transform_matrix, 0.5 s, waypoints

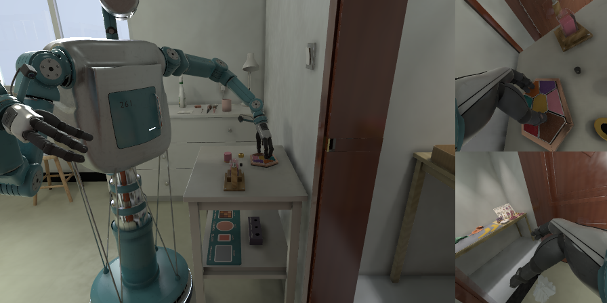R 424 -366 330, 54 66 -53, 80 -60 6, 96, tips 15 -12 123, 21 106 124, 4 106 125. L 409 453 41, 0 -2 -100, -81 59 -1, 62, tips 15 -8 125, 24 -86 126, 7 -86 126. Base. Camera 917 -629 485, -51 79 -34, 84 54 -2
right matrix: 0.277 0.796 0.539 0.424 0.452 -0.603 0.657 -0.366 0.848 0.062 -0.526 0.330; gripper: 0.096; thumb: 0.015 -0.012 0.123; index: 0.021 0.106 0.124; middle: 0.004 0.106 0.125
left matrix: -0.587 -0.810 -0.002 0.409 -0.809 0.587 -0.024 0.453 0.020 -0.013 -1.000 0.041; gripper: 0.062; thumb: 0.015 -0.008 0.125; index: 0.024 -0.086 0.126; middle: 0.007 -0.086 0.126
base: 0.000 0.000 0.000

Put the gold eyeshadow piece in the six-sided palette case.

right matrix: 0.277 0.796 0.539 0.423 0.452 -0.603 0.657 -0.366 0.848 0.062 -0.526 0.330
left matrix: -0.433 -0.892 0.131 0.414 -0.893 0.444 0.069 0.458 -0.120 -0.087 -0.989 0.081; gripper: 0.096; thumb: 0.015 0.013 0.123; index: 0.024 -0.105 0.124; middle: 0.007 -0.106 0.125
